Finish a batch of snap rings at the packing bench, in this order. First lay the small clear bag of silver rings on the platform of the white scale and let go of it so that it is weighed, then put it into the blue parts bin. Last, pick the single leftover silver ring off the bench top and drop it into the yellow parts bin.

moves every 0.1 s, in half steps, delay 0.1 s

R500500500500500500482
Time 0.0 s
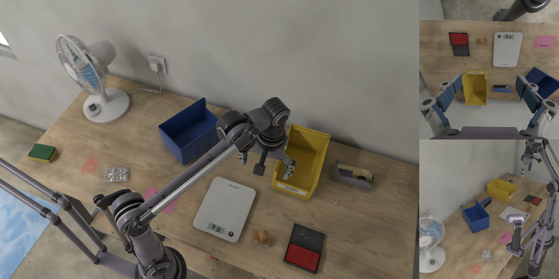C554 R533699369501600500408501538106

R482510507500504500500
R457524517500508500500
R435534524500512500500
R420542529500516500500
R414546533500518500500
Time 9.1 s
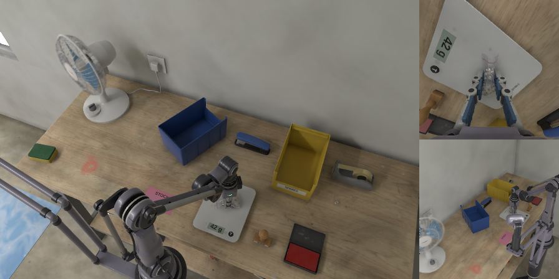C554 R509780386500600500481500598021

R500500500500500500540
R500500500500500500540
R500500500500500500540
R500500500500500500540
R500500500500500500525
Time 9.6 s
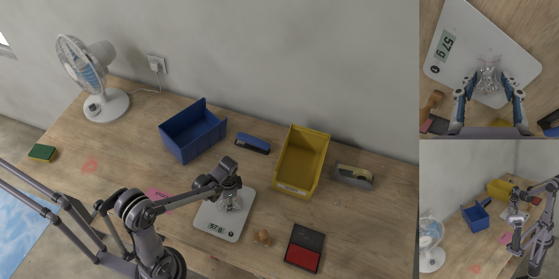C554 R509780386500600500481500598075

hold
R500494500
R500468500
R500446500
R498462500
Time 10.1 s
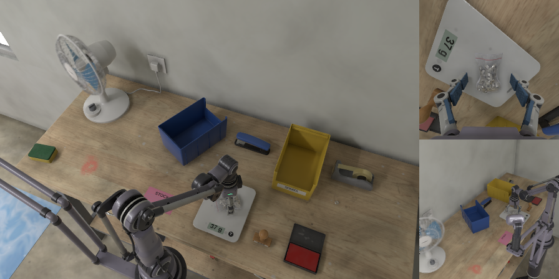C554 R509774386500600500481500598088

R498488500
hold
hold
hold
hold
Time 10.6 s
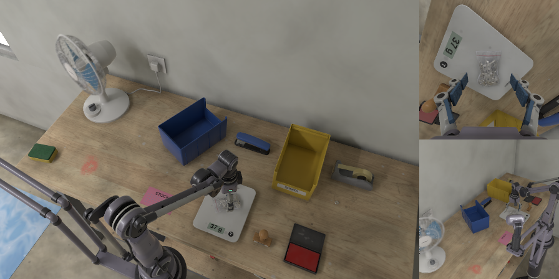C554 R508772386500600500481500598088

hold
hold
hold
hold
hold
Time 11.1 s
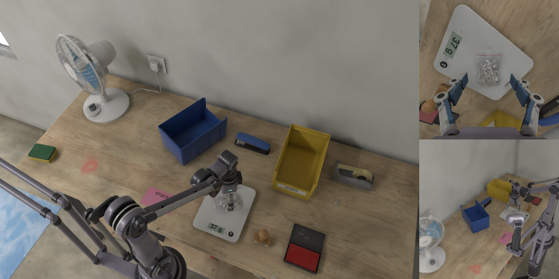C554 R508772386500600500481500598088

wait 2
R502520500500498500500
R502540500
R500540500500498500500
R500530500
R500516500
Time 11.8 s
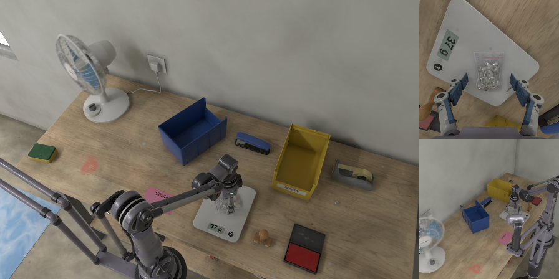C554 R509779386500600500479500598088

hold
R500500500
R500500500500500500460
R500500500500500500460
R500500500500500500460
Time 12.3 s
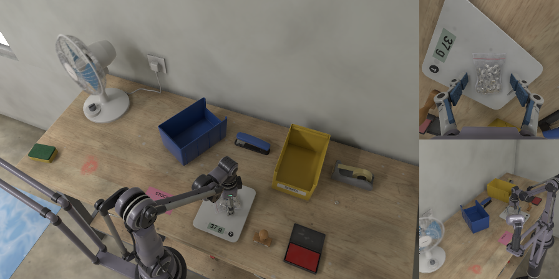C554 R509781386500600500479500598076

R500500500500500500460
R500504500500500500490
R498504502500500500490
R500504500500500500490
R500502500
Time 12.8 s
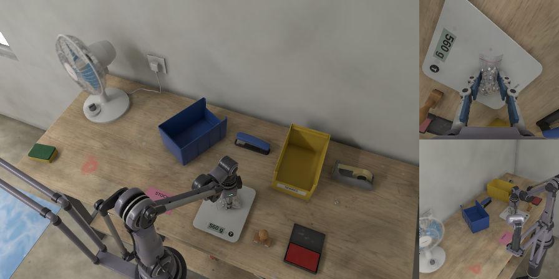C554 R509780386500600499479501598033

hold
R498504500502500500497
R500504500502500500490
R500504502500500500505
R500502502500500502510
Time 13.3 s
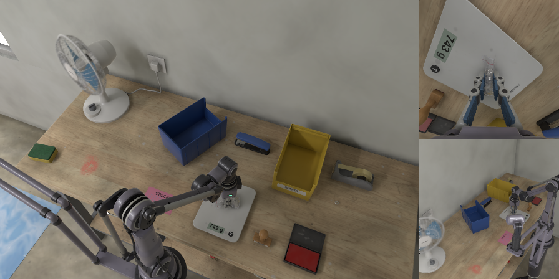C554 R509780386500600500479500598009

R500488500
R500474498
R500454500
R500442500
R500460500
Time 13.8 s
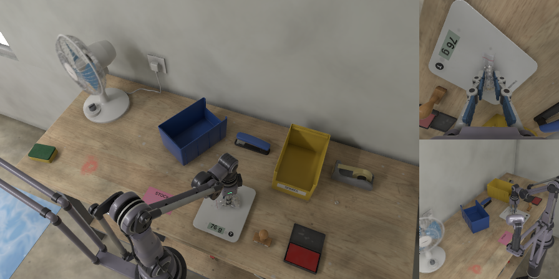C554 R508771386499600500479500598019

hold
hold
hold
hold
hold
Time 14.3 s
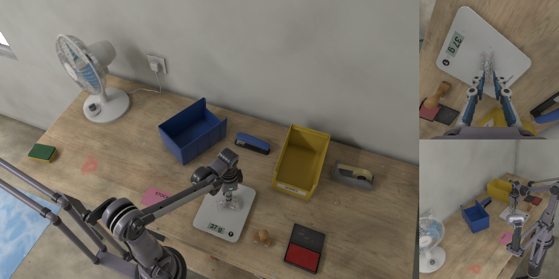C554 R508769386499600500479500598019

hold
hold
hold
hold
hold
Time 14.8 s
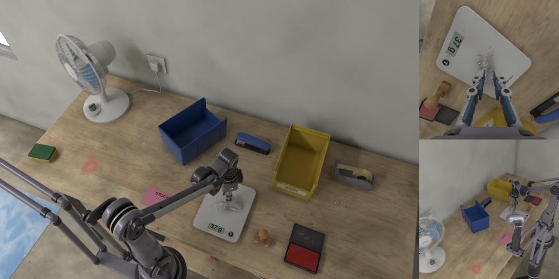C554 R509769386500600500479500598019

hold
hold
hold
hold
hold
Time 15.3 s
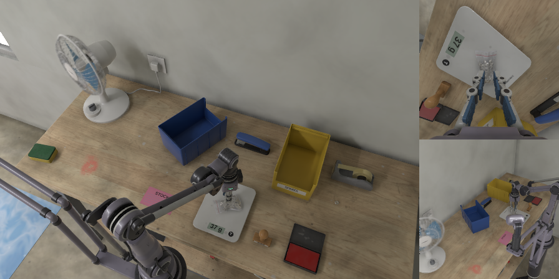C554 R509769386500600500479500598019

hold
hold
R500500500500500500540
R500500500500500500540
R500500500500500500540
R500500500500500500540
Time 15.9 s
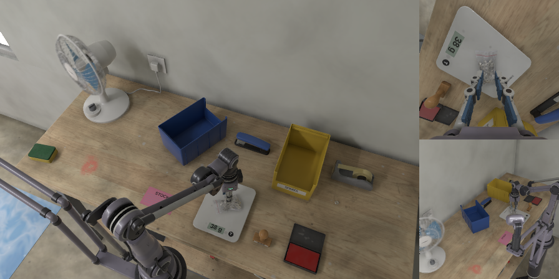C554 R509769386500600500479500598058

R500500500500500500530
hold
hold
hold
R500502500
R504516496500502500500
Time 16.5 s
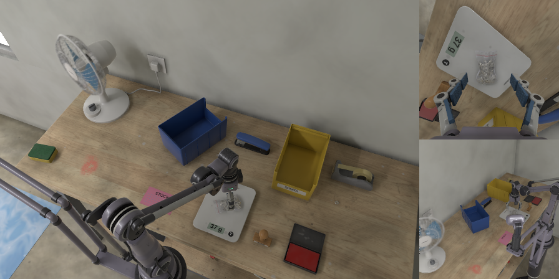C554 R508769386500600500479500598088

R507532492500504500500
R507538492500506500500
R506536494500506500500
R504532496500504498500
R502524498
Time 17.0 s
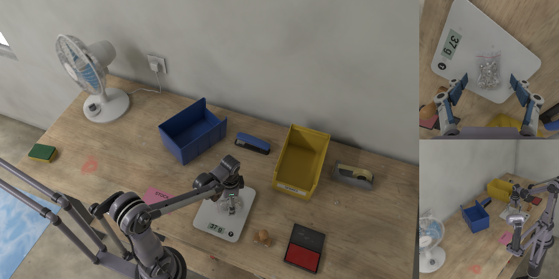C554 R510779384500600500484500599088

R500512500500502500500
hold
hold
R498500500500500500460
R498500500500500500460
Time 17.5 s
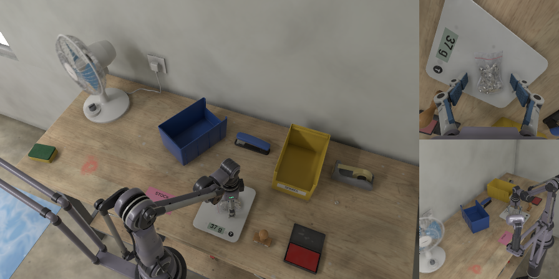C554 R510781384500600500485500599088

R500500500500500500460
R500500500500500500460
R500502498500500500490
R500504498498500500490
R500504498498500500490
